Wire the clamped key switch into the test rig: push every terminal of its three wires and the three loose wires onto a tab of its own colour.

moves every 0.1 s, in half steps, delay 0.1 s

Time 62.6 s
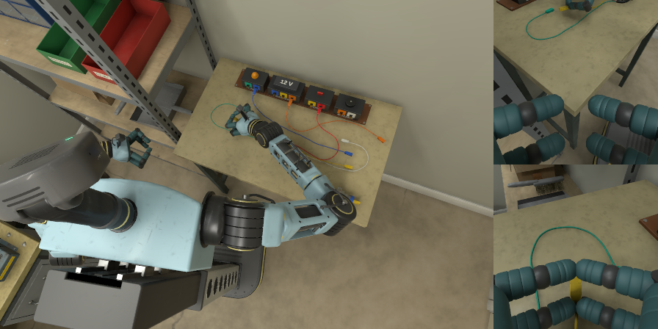C571 R461735372442553562573500568000t519494609i519507609m481508609r481492609e535694276 L390722340578557525531500405017t519517609i519483609m481483609r481517609e339709252

R571488518503582501500
R579490517502584499500
R585494515502584499500
R594494512499586498500
R600496511499584498500e386560477
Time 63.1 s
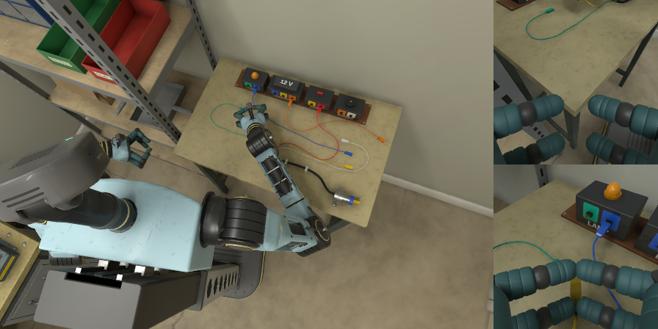C571 R476732377483552584598500520000t519494609i519507609m481508609r481492609e520708262 L390722340578557525531500405017t519517609i519483609m481483609r481517609e339709252

R604500509499580498500e398546495
R598504511500574500500e413534511
R585512515498558501500e431524522
R567516521498542501500e453516530
R546516521497526499500e471510528
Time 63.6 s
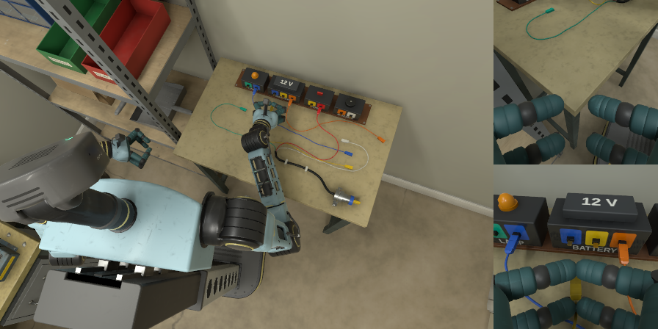C571 R497732380525552582596500470000t519494609i519507609m481508609r481492609e501717261 L389722340578557525531500405017t519517609i519483609m481483609r481517609e339709252

R529514518e484504524
R519506519499508498500e494502521
R512502519
R510500518
R507500515500500500500
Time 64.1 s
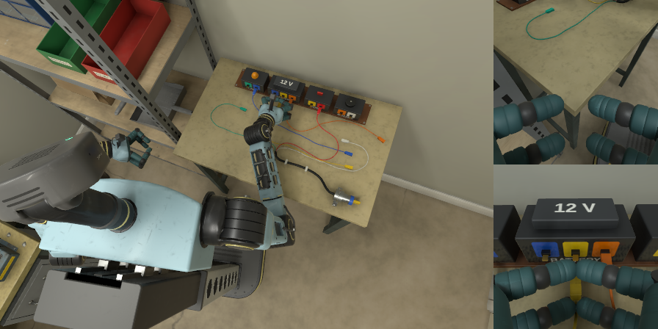C571 R502734384533552579592500462000t519494609i519507609m481508609r481492609e498719266 L389723340578557525531500405017t519517609i519483609m481483609r481517609e339709252

R505500509
hold
hold
hold
R500500500500502500500
R501500502
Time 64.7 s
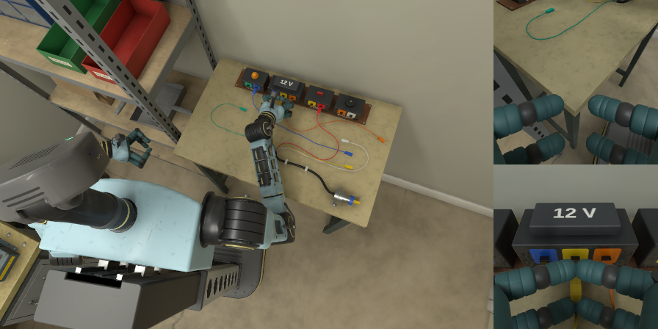C571 R503734386533552579593500462000t519494609i519507609m481508609r481492609e498719268 L389723340578557525531500405017t519517609i519483609m481483609r481517609e339709252

R501498504
R503498503
R504498507
R505498509502500499500
R505498509511500496500
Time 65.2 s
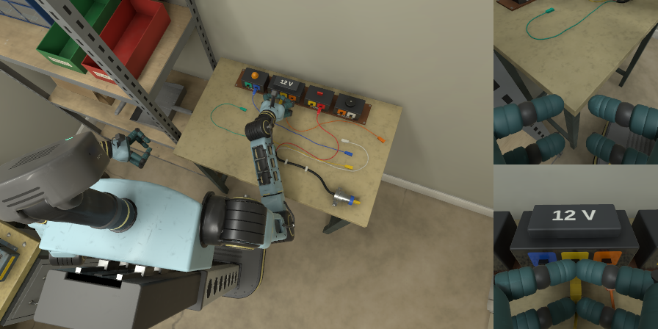C571 R504734387533552578592499461000t519494609i519507609m481508609r481492609e497719269 L389723340578557525531500405017t519517609i519483609m481483609r481517609e339709252

R503496503521500493500
R502496499528500489500
R499496498530500488500
R501498504522500491500i500498499e486504483
R504500511t500507495i500490492m500489492r500511492
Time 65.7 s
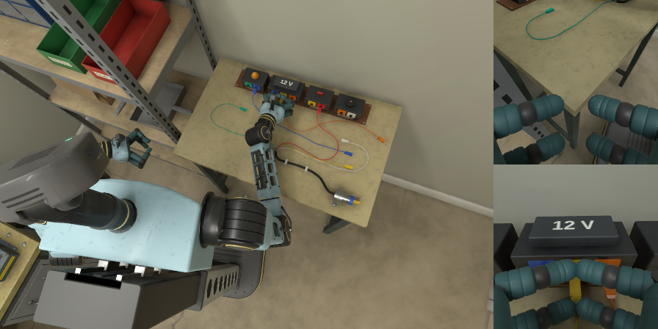C571 R504733388536538585592500461000t519494609i519507609m481508609r481492609e495719266 L389722340578557525531500405017t519517609i519483609m481483609r481517609e339709252

R509500520t500512489i500482483m500482482r500518483
R513500527t500514486i500479477m500478476r500522477
R513500527502500499500i500480478
Ri500481479r500522477
R506502511t500513488
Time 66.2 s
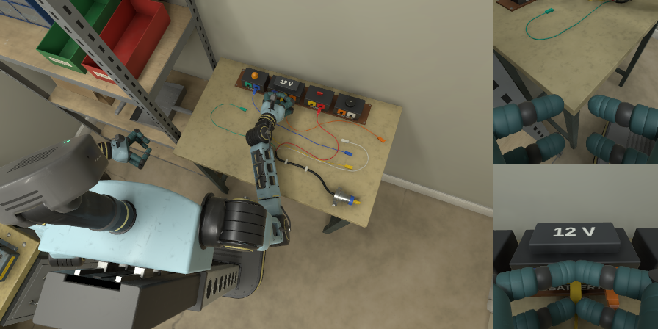C571 R505733390536535586592500461000t519496607i519505607m481508608r481492608e494719267 L389722339578557525531500405017t519517609i519483609m481483609r481517609e339709252

R502502499t500511489i500482481m500479478r500521479
R498502494t500508492i500486485m500482483r500518483
R497502490t500505495i500490490m500485488r500515488
R497502490t500502497i500494494m500489492r500511492
Rt500499500i500499498m500493496r500506496
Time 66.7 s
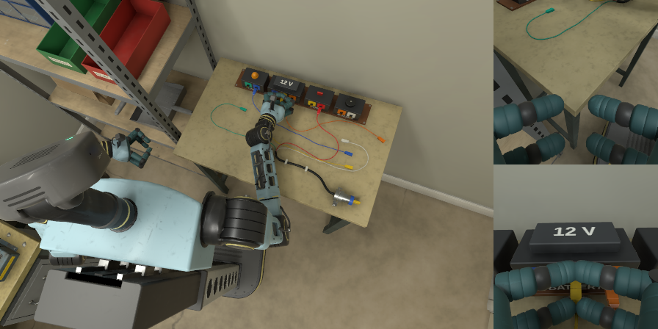C571 R505733390536534587592500461000t519495607i519505607m481508609r481492609e494720266 L390723340578557525531500405017t519517609i519483609m481483609r481517609e339709252

Rt500497501i500504501m500497498r500502498
Rt500497501i500504501r500502498
hold
Rt500502499i500497498m500493495r500506496
Ri500497498m500495496r500505496
R499498498t500497501i500502500m500500498r500499498
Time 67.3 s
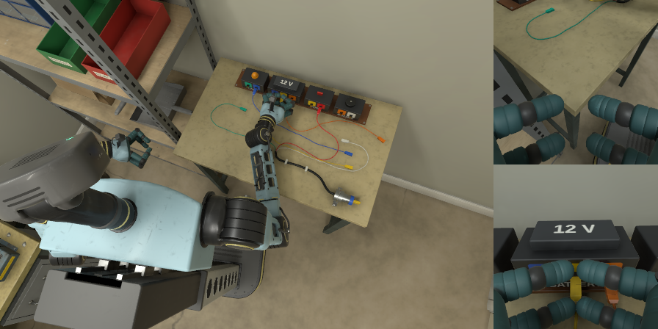C571 R504733389537534587592500461000t519492607i519508607m481508609r481492609e493720266 L389723340578557525531500405017t519517609i519483609m481483609r481517609e339709252

Rt500490502i500510502m500507499r500493499
Rt500489502i500512503m500509500r500491500
R501496496496500501500i500509502m500509501
R499490490490498503500
R494480481481494506500e539490503
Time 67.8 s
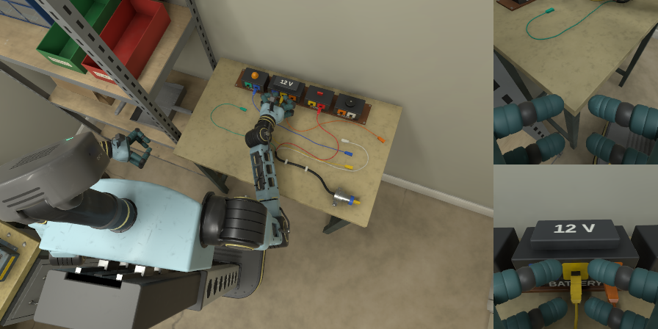C571 R504733389536535586592500461019t519482609i519517609m481516609r481484609e494720266 L389723340578557525531500405017t519517609i519483609m481483609r481517609e339709252

R486470469468486512500
R477464453462472512500t500501500i500499500
R465466436462456512500
R456474420471442507500
R447480406482430503500
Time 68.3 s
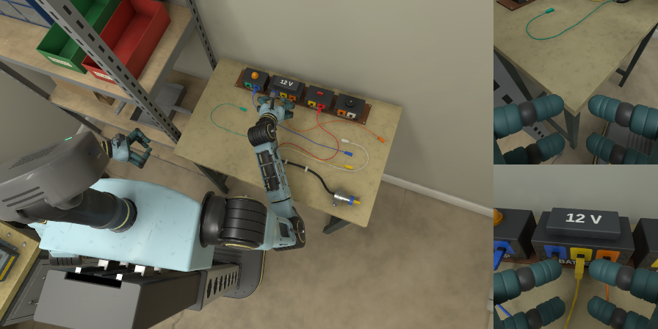C571 R500728380520555581597500477019t519482609i519517609m481517609r481483609e505716265 L389723340578557525531500405017t519517609i519483609m481483609r481517609e339709252

R445488398492424502500e619416410
R444492394498422501500e623392411
R443496392501422502500
R444498394501420502500
R443498392501420502500
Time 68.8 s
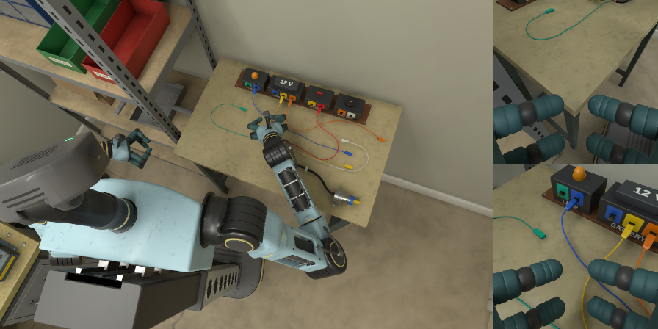C571 R488726360477559577596499528018t519483609i519517609m481517609r481483609e527700248 L390722340578557525531500405017t519517609i519483609m481483609r481517609e339709252

R442496390501420504500e603310507
R440492391501424504500e568348508
R441488393501428504500e522420485
R447484406503438503500e489486459
R459484423503450503500e474522450
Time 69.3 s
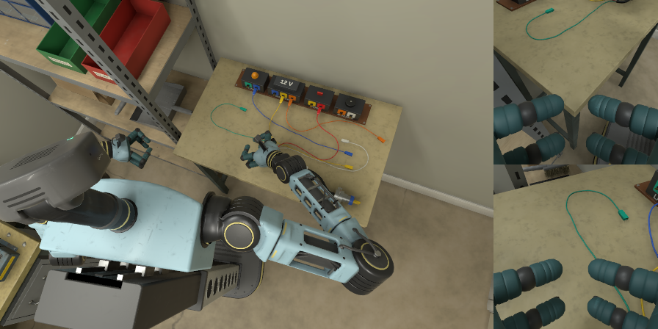C571 R476725337441559555568500573018t519483609i519517609m481517609r481483609e544669244 L390723340578557525531500405017t519517609i519483609m481483609r481517609e339709252

R471488448503466503500e475528460
R485492471
hold
hold
hold
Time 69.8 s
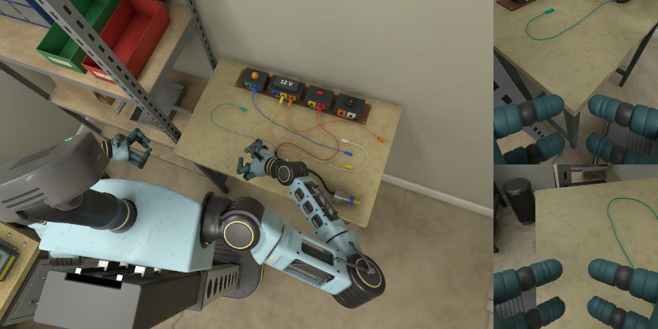C571 R471723328431557544553500585018t519483609i519517609m481517609r481483609e540673237 L390722340578557525531500405017t519517609i519483609m481483609r481517609e339709252

hold
hold
hold
R499502503
hold
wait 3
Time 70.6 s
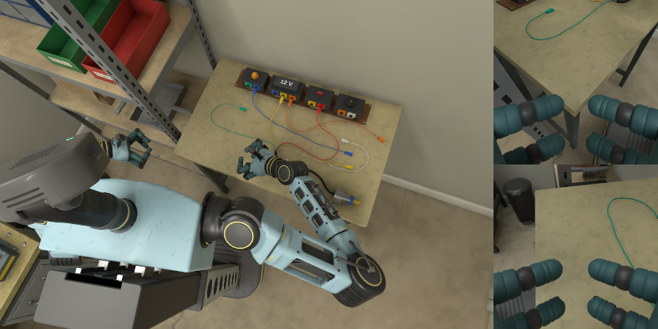C571 R471724329431557544553500585018t519483609i519517609m481517609r481483609e540673237 L390722340578557525531500405017t519517609i519483609m481483609r481517609e339709252

B499495500
B496484500
B492469500
B489458500
B488456500
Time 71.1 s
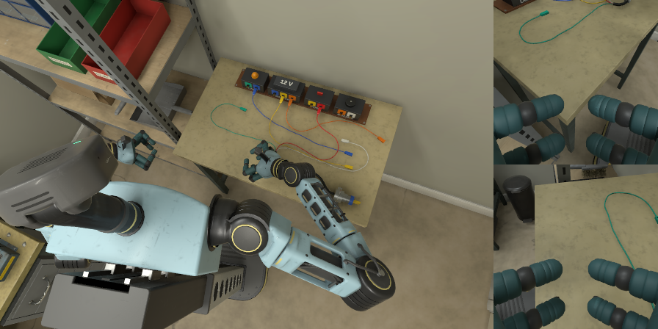C571 R479724326431558544553500585018t519483609i519517609m481517609r481483609e546673235 L397723337578557525531500405017t519517609i519483609m481483609r481517609e345709250

B490464500
R494498500 B495480500
B499493497
B501495488
B502488476
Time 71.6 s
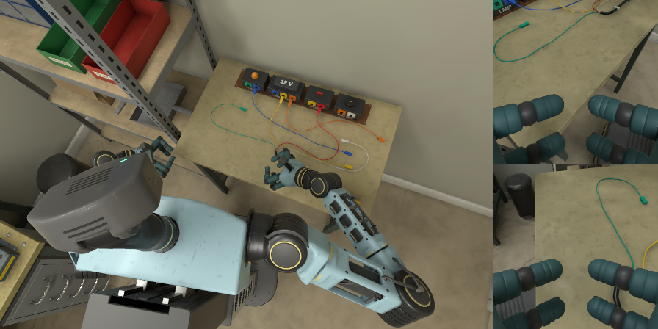C571 R492723320431557544554500584018t519483609i519517609m481517609r481483609e561673229 L411722331578557525530500405017t519517609i519483609m481483609r481517609e360709244

B502480465
B503473454
B503467444
B503462436
B503458430
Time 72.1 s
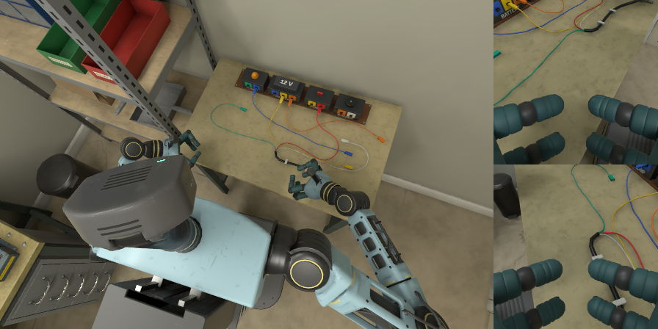C571 R517724310439557555567500575018t519483609i519517609m481517609r481483609e568673212 L438722335581557512514500401017t519517609i519483609m481483609r481517609e371709255

B503456425
B503454421
B503453419
B503453420
B502455423
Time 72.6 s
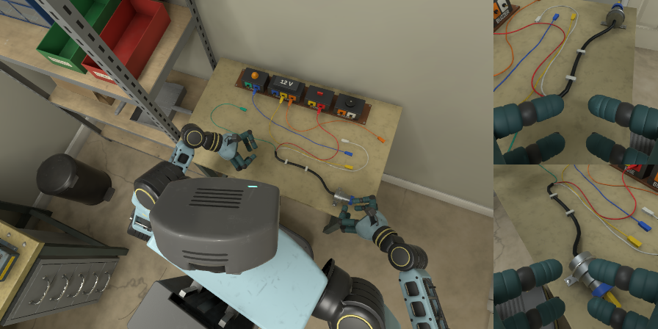C571 R555724283457557570585500553018t519483609i519517609m481517609r481483609e577673175 L486723329581557489486500401017t519517609i519483609m481483609r481517609e399709271

B502457427
B503461432
B503465439
B503470448
B502476459
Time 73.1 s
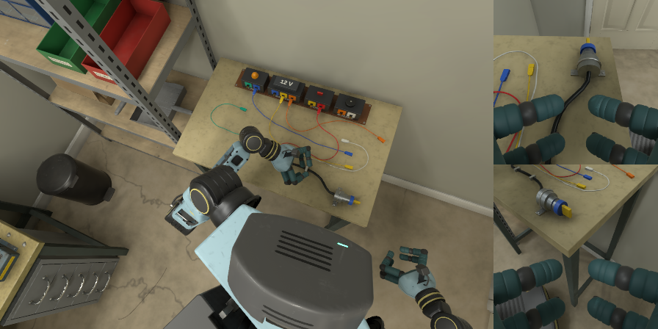C571 R581724251475557578595500530018t519483609i519517609m481517609r481483609e575673139 L526722312576558469462500408017t519517609i519483609m481483609r481517609e428709278

B502483470
B501489481
hold
hold
hold
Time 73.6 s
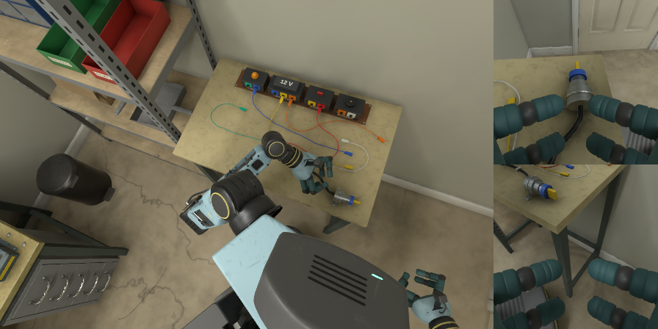C571 R588724239482557580597500522018t519483609i519517609m481517609r481483609e572673126 L537722305573558463455500411017t519517609i519483609m481483609r481517609e440709279

hold
hold
hold
R500502500 L500502500
R498508501e500510500 L498510501e500510500
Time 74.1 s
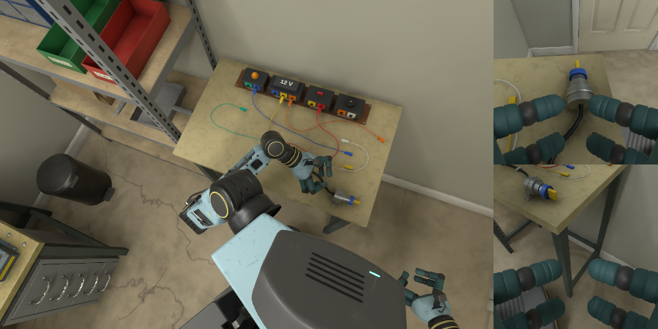C571 R587724240481557580597500523018t519483609i519517609m481517609r481483609e572673126 L537722305573557463455500411017t519517609i519483609m481483609r481517609e439709279

R498514501e500514500 L498514501e500514500
hold
hold
hold
hold
L489502512
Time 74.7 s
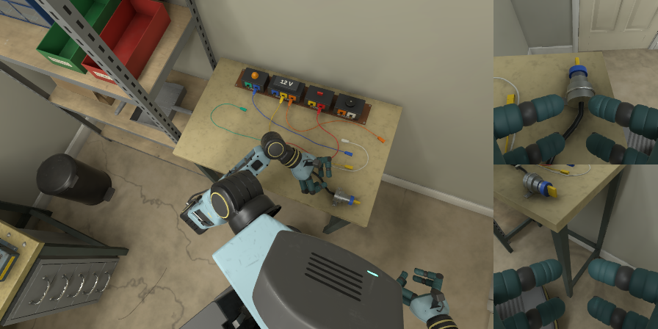C571 R587725240482557580597500523018t519483609i519517609m481517609r481483609e572675126 L537724305573557463455500411017t519517609i519483609m481483609r481517609e439711279

L475502527501500502500
L452504553501500504500
L432504578504498507500
L417506595504498507500
L409506604505498509500
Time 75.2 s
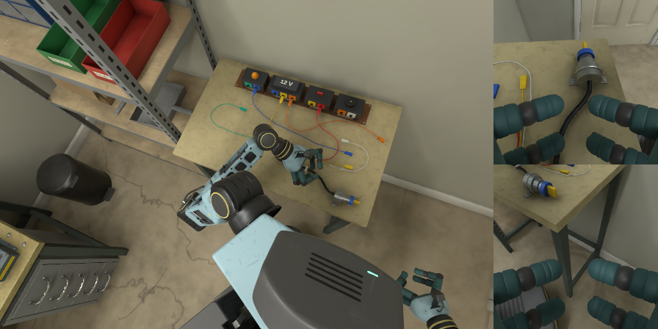C571 R587725240481557580597500523018t519483609i519517609m481517609r481483609e572675126 L529725314572559464455500411017t519517609i519483609m481483609r481517609e437710281

L405506610505498509500
L403504612505498509500
L403504612505498509500
L403504612505498509500
L405506610506498511500
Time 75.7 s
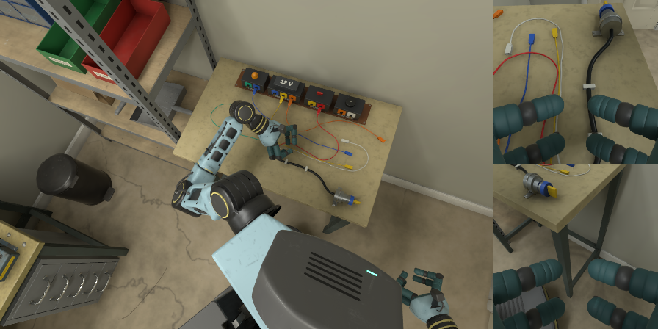C571 R587725240481557580597500523018t519483609i519517609m481517609r481483609e572675126 L510726337569564467456500410017t519517609i519483609m481483609r481517609e433706290

L403506610506498511500
L403506610506498511500e486462567
L403504610506498511500e481448573
L403506610506498511500e486446576
L405506610506498511500e495446577
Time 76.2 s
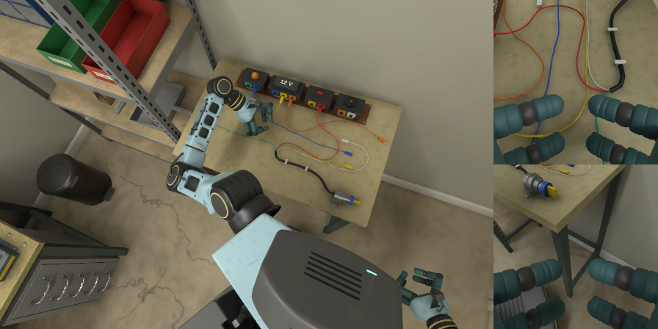C571 R587725240482557580597500523018t519483609i519517609m481517609r481483609e572675126 L490728359565570469457500410017t519517609i519483609m481483609r481517609e431699303

L408510607506498511500
L414514599506498511500
L427528582506496511500
L443538564506498511500
L461540542505498509500
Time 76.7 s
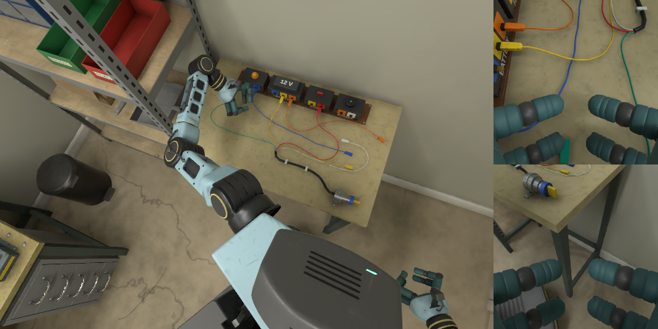C571 R587725240482557580597500523018t519483609i519517609m481517609r481483609e572675126 L473731380561574472458500409017t519517609i519483609m481483609r481517609e432689318

L475532527
L487520512
hold
hold
hold
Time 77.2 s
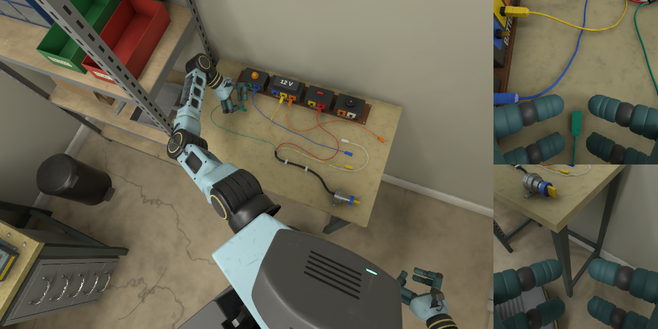C571 R587725240482557580597500523018t519483609i519517609m481517609r481483609e572675126 L468737385559576473459500409017t519517609i519483609m481483609r481517609e435687323

hold
L499504498
L500508500
L500516500
L500522500501498502500
L501528497
L501528497
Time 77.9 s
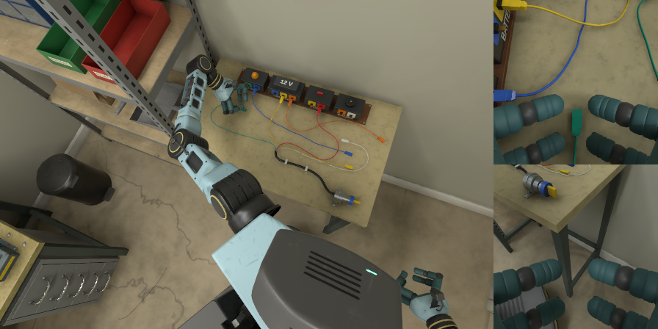C571 R587725240482557580597500523018t519483609i519517609m481517609r481483609e572675126 L468739385559576473459500409017t519517609i519483609m481483609r481517609e435687324

L499524498
L499518498
hold
hold
hold
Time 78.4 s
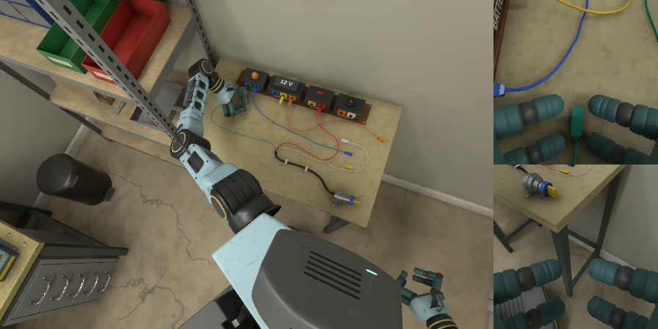C571 R587725240482557580597500523018t519483609i519517609m481517609r481483609e572675126 L468743385558577474459500409017t519517609i519483609m481484608r481517609e436688324

Lm500499501r500501501
hold
hold
Lt500495500i500505500m500504501r500496501
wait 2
Lt500495500i500505500m500505500r500495500
Lt500495500i500505500m500505500r500495500
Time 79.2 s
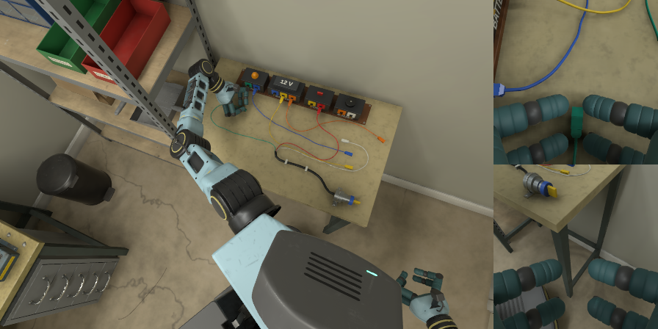C571 R587725240482557580597500523018t519483609i519517609m481517609r481483609e572675126 L468743385558577474459500409008t519512609i519487609m481487609r481513609e436688324

hold
Lt500495500i500505500m500504500r500496500
Li500505500m500504501r500496501
Lm500504501r500496501
Lt500500499i500501499m500500501r500500501
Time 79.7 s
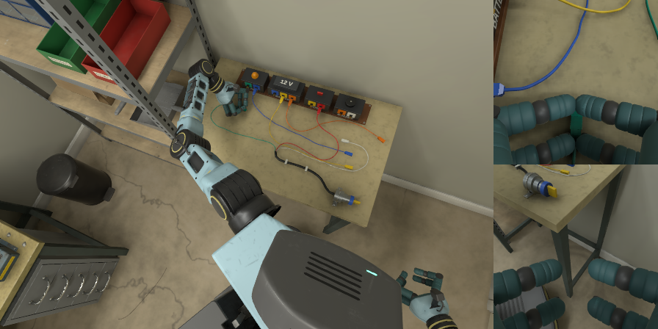C571 R587725240482557580597500523018t519483609i519517609m481517609r481483609e572675126 L468744385558577474459500409000t519506609i519493609m481492608r481508608e436688324

L501500497t500499498i500502497m500501498r500498498
L501496497499498498500
L503486497499492498500i500502498
L506470498499482498500m500502499r500499499
L505460496500468500500
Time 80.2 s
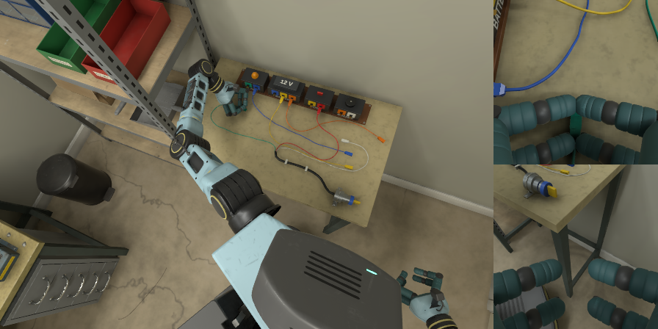C571 R587725240482557580597500523018t519483609i519517609m481517609r481483609e572675126 L469743385559577475461500408000t519506608i519493609m481492608r481508609e436689323

L506458498500452500500
L502466499500438500500e465524427
L497476503500430500500
L493486504500428500500i500501499
L491492505501426497500
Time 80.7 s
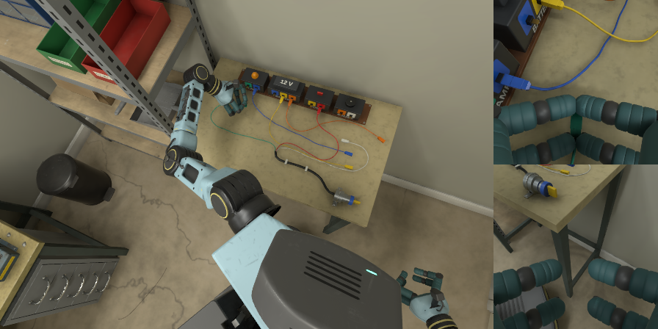C571 R587725240482557580597500523018t519483609i519517609m481517609r481483609e572675126 L470736385563577495493500400000t519506608i519493609m481492609r481508609e430692312

L490496507501426497500
L490498507501426497500
L490498509500428500500
L490500509500428500500
L492500509500426500500
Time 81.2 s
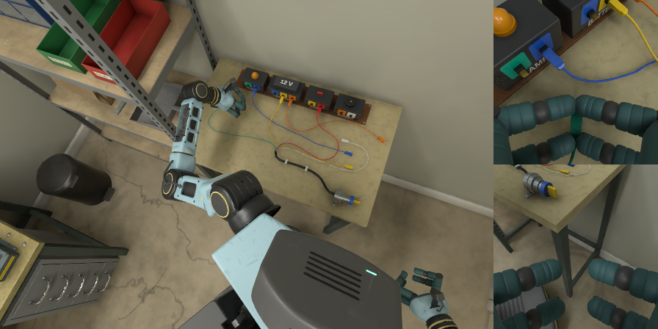C571 R587725240482557580597500523018t519483609i519517609m481517609r481483609e572675126 L467735388557577528544500410000t519506608i519493609m481492609r481508609e428699297

L492500509502426499500
L495500510502428499500
L500500513502430499500
L506500519502438499500
L515500527502450499500
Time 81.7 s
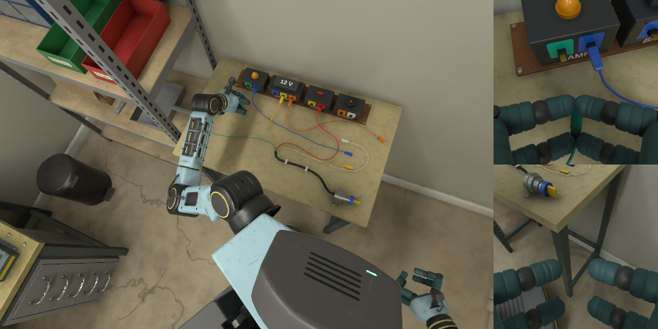C571 R587725240482557580597500523018t519483609i519517609m481517609r481483609e572675126 L465736391536577553583500444000t519506608i519493609m481492609r481508609e431704288

L515502529500464500500
L514502525500478500500
L511502522
L511500522e503498524
L509500520
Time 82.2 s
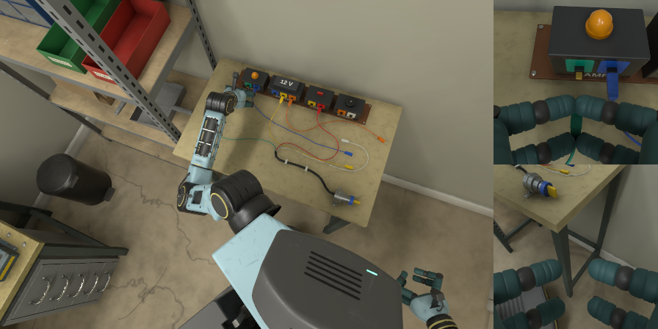C571 R587725240482557580597500523018t519483609i519517609m481517609r481483609e572675126 L468736396522577560594500466000t519506608i519493609m481492609r481508609e436708290

L508498518
L506498513
hold
hold
L500500500
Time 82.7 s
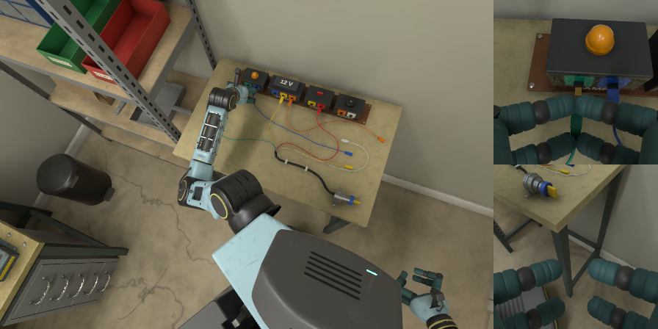C571 R587725240482557580597500523018t519483609i519517609m481517609r481483609e572675126 L469736400521577560594500466000t519506608i519493609m481492609r481508609e437707294

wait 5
L500500500
hold
hold
hold
L501498502500498500500
L502496506500494500500
L502496508
L502498508
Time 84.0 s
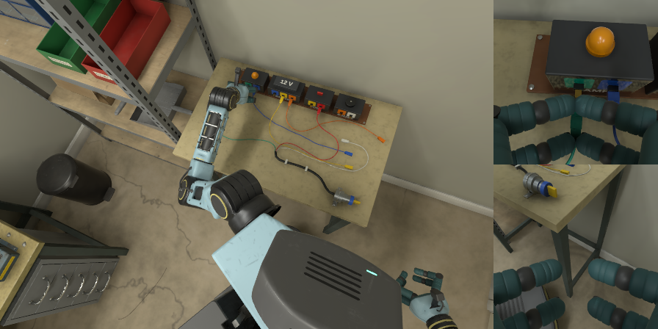C571 R587725240482557580597500523018t519483609i519517609m481517609r481483609e572675126 L470736400521577561595500467000t519506608i519493609m481492609r481508609e437707295

L505498509i500502499
L505498509
L502498508
L501498504502500499500
L501498502515500493500
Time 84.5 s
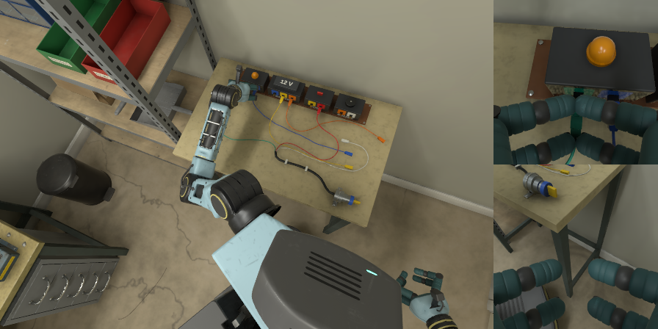C571 R587725240482557580597500523018t519483609i519517609m481517609r481483609e572675126 L470736402520577561595500469000t519506608i519493609m481492609r481508609e438708297

L500496500528500489500
L499496496537500484500
L499494496543500482500
L498496494543500482500
L498494494545500482500
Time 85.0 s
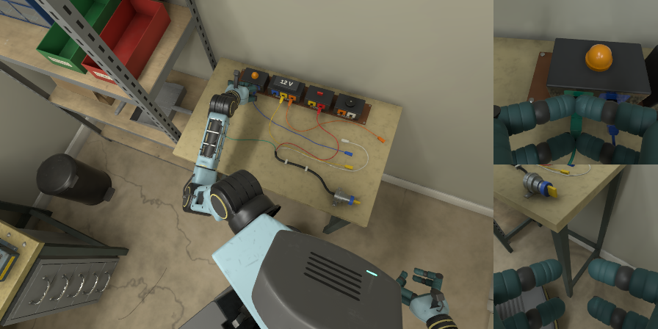C571 R587725240482557580597500523018t519483609i519517609m481517609r481483609e572675126 L471735402525563573595498468000t519506608i519493609m481492609r481508608e440711289

L498496494545500482500e500502448
L497496497543500482500
L499498503530498488500
L501498510
L507500521
